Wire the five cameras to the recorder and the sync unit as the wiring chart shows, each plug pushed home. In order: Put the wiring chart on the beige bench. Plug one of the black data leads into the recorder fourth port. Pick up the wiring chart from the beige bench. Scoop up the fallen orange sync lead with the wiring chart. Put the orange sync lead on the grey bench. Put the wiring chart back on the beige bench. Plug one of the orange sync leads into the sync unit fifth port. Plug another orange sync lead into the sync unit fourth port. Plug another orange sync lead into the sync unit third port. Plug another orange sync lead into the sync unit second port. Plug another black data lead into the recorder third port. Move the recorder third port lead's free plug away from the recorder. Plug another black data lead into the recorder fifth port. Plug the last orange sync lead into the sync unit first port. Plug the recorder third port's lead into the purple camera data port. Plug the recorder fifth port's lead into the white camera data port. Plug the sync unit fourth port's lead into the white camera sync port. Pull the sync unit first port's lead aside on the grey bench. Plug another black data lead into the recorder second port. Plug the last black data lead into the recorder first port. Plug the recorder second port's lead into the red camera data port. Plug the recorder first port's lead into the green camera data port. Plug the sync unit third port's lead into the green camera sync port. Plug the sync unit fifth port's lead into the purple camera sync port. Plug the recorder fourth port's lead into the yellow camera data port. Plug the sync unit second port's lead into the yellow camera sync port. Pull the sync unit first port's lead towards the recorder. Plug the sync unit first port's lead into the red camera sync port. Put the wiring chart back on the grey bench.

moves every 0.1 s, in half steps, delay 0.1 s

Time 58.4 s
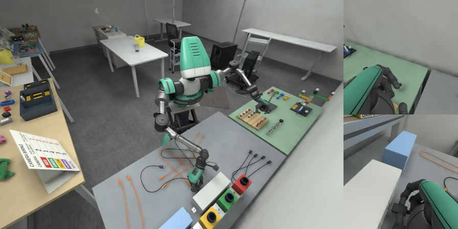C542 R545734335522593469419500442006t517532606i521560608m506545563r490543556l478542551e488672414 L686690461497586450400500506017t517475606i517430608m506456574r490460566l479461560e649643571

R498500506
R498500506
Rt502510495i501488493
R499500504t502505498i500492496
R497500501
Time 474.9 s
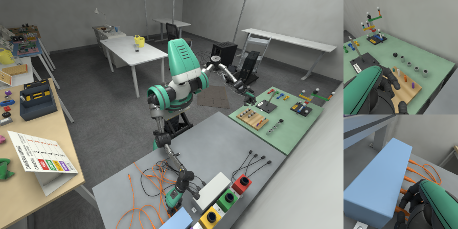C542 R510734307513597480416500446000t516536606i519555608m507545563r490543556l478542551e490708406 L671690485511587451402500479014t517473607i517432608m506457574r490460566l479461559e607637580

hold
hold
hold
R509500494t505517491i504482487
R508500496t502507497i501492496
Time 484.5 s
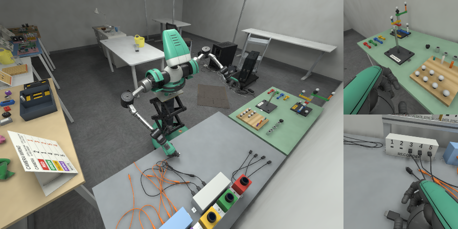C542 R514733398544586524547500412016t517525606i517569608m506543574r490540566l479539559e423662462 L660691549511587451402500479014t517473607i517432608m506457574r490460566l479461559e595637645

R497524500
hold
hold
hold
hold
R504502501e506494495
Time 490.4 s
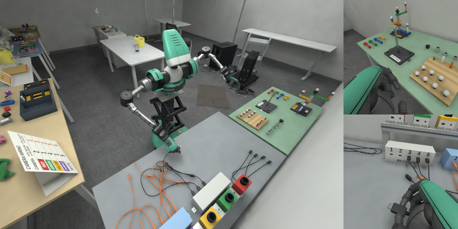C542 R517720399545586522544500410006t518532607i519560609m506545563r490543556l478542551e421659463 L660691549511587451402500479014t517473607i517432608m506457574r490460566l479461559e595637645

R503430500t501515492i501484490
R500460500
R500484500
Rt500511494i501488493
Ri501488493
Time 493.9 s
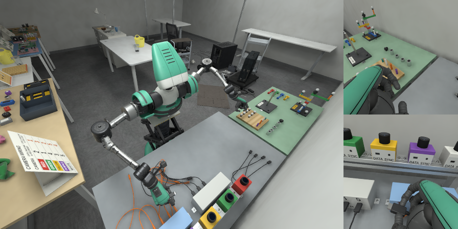C542 R505704315547586519536501407006t518532607i519560609m506545562r490544556l478542550e406657382 L647691467511587451402500479014t517473607i517432608m506457574r490460566l479461559e582637562

R500486483498542499500t502513493i502486492
R501486486497542500500t502514492i502485491
R501486486499542502500t502515492
R501486486500542500500t501515492
R500488483500540500500
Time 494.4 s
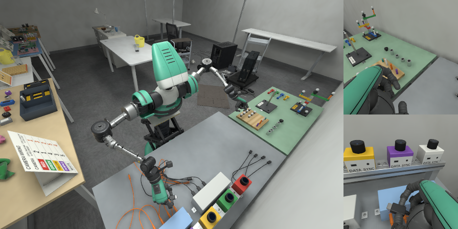C542 R505701311550586501501500400006t519532607i521559609m506545562r490544556l478542550e407656381 L647691467511587451402500479014t517473607i517432608m506457574r490460566l479461559e582637562

R500490483500540500500
R500490483500542500500
R502490484500542500500
R503490482499542502500e540488477
R504492481499540502500
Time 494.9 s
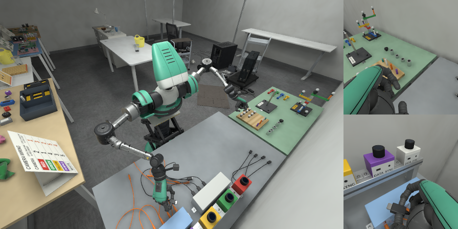C542 R505698306548586483466501406006t519532607i521559609m506545562r490544556l478542550e414656377 L647691467511587451402500479014t517473607i517432608m506457574r490460566l479461559e582637562

R506492479499540502500
R507496480500540500500
R507496480500542500500
R508496479500542500500
R511498478499542502500
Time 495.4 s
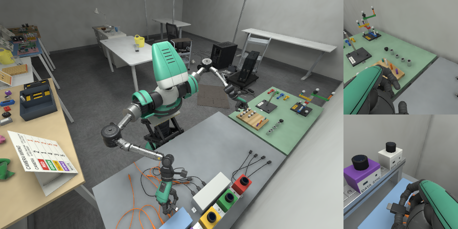C542 R506697300539586468436501423006t519532607i521559609m506545562r490544556l478542550e426654371 L647691467511587451402500479014t517473607i517432608m506457574r490460566l479461559e582637562

R512500477499540502500e568492483
R516504472499532502500t503515492i501484490
R519506469500522500500
R513506480500512500500
Rt501515492i503485491
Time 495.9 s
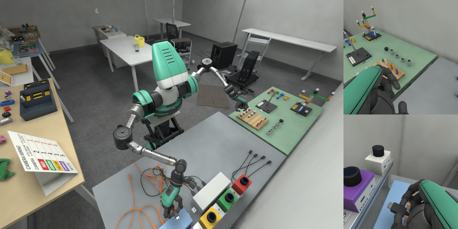C542 R509698293528586458416500446006t520531607i518559609m506545562r490544556l478542550e442653367 L647691467511587451402500479014t517473607i517432608m506457574r490460566l479461559e583637562

R498498499t500511494i502489494
Rt500507496i501493496
Ri500492496
hold
hold
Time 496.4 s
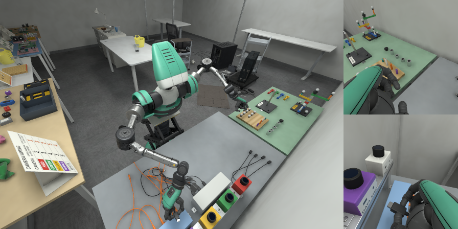C542 R509698292527586457415500447006t520531607i518559609m506545562r490544556l478542550e444653367 L647691467511587451402500479014t517473607i517432608m506457574r490460566l479461559e583637562

R501500498
hold
hold
hold
R512496487503490502500
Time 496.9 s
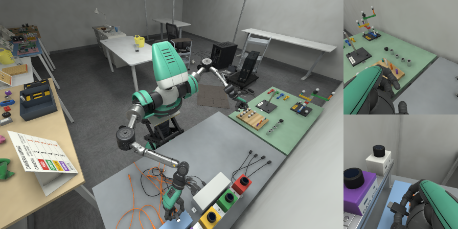C542 R510698292527586457415500447006t520531607i518559609m506545562r490544556l478542550e444653367 L647691467511587451402500479014t517473607i517432608m506457574r490460566l479461559e583637562

R523494472506482505500t500508496
R529494465506478505500
R527496468505482504500t500510495i502490494
R519498474503488502500t499511494i502488493
R513498482t500513494i503487493
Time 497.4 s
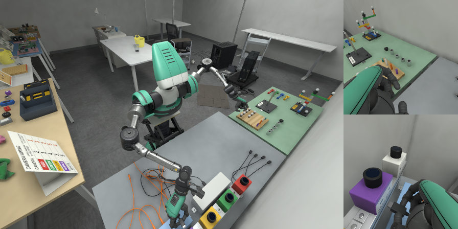C542 R515697286529589465423500436006t520531607i518559609m506545562r490544556l478542550e449653367 L647691467511587451402500479014t517473607i517432608m506457574r490460566l479461559e583637562

R507498490t500508496i502491495
hold
Rt500508496
hold
hold
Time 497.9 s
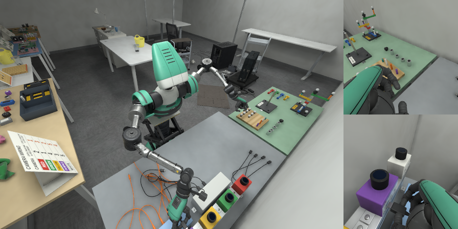C542 R517697284529589465424500435006t520531607i518560609m506545562r490544556l478542550e452654367 L647691467511587451402500479014t517473607i517432608m506457574r490460566l479461559e583637562

hold
R498500499
R498502496
hold
R502500497
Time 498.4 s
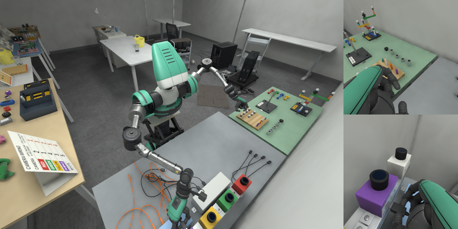C542 R516698283529589465424500435006t520531607i518559609m506545562r490544556l478542550e452654367 L647691467511587451402500479014t517473607i517432608m506457574r490460566l479461559e583637562

R505498496
R505498496
R504500495
R504500495t499509496
Rt500510495i502489494
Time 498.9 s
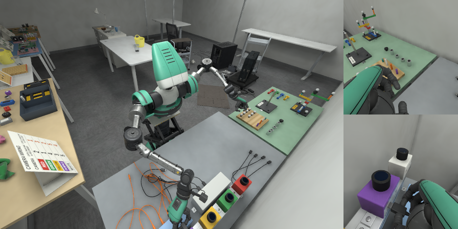C542 R517698282530589465424500435006t519532607i518560609m506545562r490544556l478542550e454654367 L647691467511587451402500479014t517473607i517432608m506457574r490460566l479461559e583637562

Rt500512494i502487493
Rt501513493i502486492
Rt501515492i503485491
Rt502517491i504483490
Rt502521487i505479486
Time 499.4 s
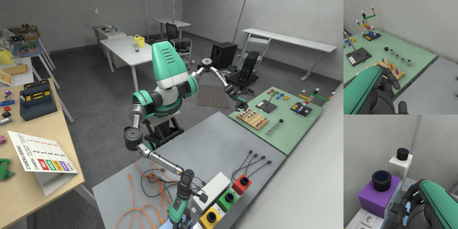C542 R517698282530589465424500435006t519532607i519560609m506545562r490544556l478542550e454654367 L647690467511587451402500479014t517473607i517432608m506457574r490460566l479461559e583637562

R502498497t502522487i504478485
R502498497t502523486
R505498494
R507498490
R510498490
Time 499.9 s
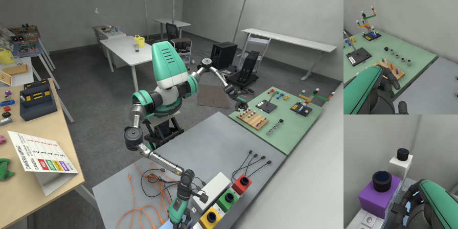C542 R517697282529589465424500436006t518532607i518560609m506545562r490544556l478542550e454654367 L646690467511587451402500479014t517473607i517432608m506457574r490460566l479461559e583637562

R513498490
R513500490
R514500488
R517500488
hold
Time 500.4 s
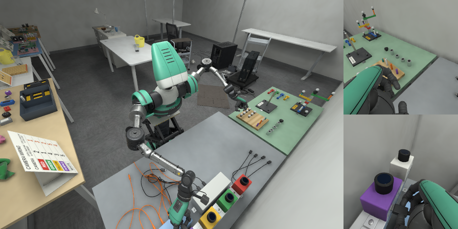C542 R518697281529589465423500436005t514532607i518560609m506545562r490544556l478542550e457654367 L646690467511587451402500479014t517473607i517432608m506457574r490460566l479461559e583637562

R514500491
R513500492
R513502492t508522486i505477483
hold
hold
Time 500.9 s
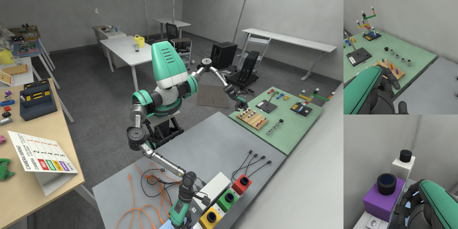C542 R519697280529589465423500436005t514532607i518560609m506545562r490544556l478542550e459654367 L646690467511587451402500479014t517473607i517432608m506457574r490460566l479461559e583637562

Rt506522486
hold
hold
R509500494t504518490i504481488
R508500496t501507496i501492496
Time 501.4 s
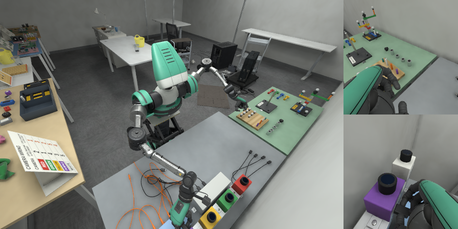C542 R519697280529589465423500436005t515532607i518560609m506545562r490544556l478542550e459654367 L646690467511587451402500479014t517473607i517432608m506457574r490460566l479461559e583637562

R506500499t500499500i501500500
R503500502i500501500
R500498503t500497501i500502500e494490501
R497494508t501497501i500502500
R491484516t500494500i499505499m500500501r500499501l500500501
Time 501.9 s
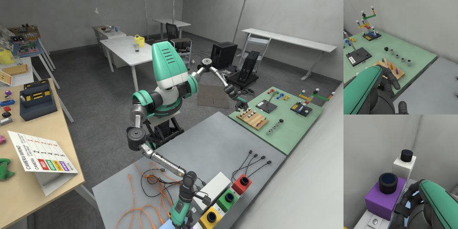C542 R520697280530589465424500435009t515530607i518563610m506545562r490544556l478542550e458654367 L647691467511587451402500479014t517473607i517432608m506457574r490460566l479461559e582637562

R482476524t501497499i499506498m500499505r500498504l500499503
R469472537t501499499i499503498m500498507r500499503l501497504
R459476551m500498507r500498506l501499504
R447478567t501501500i500499500m500500506r500499504l500499502
R437482580i500499500m500500505l500500502e405494513
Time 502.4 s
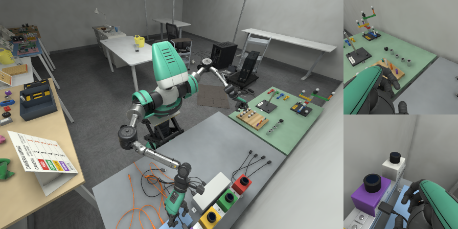C542 R513692289530589465424500435013t516527606i517568608m506543570r490541561l478540555e447651367 L647691467511587451402500479014t517473607i517432608m506457574r490460566l479461559e583637562

R431486588t501500500r500500502l500500502e402492521
R430490590m500500502r500500502
R431494591l500500502
R432498589r500500502
R438500579l500500502
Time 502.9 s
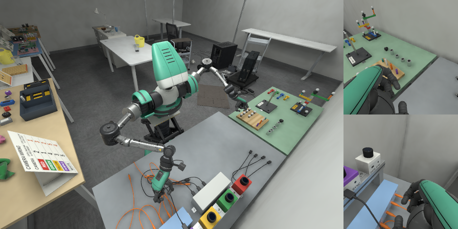C542 R496689311530589464424500435013t517527606i517567608m506543574r490541564l478540557e423651372 L647691467511587451402500479014t517473607i517432608m506457574r490460566l479461559e583637562

R449500564l501500501
R470502540r500499501l501500501
R488500516
hold
hold
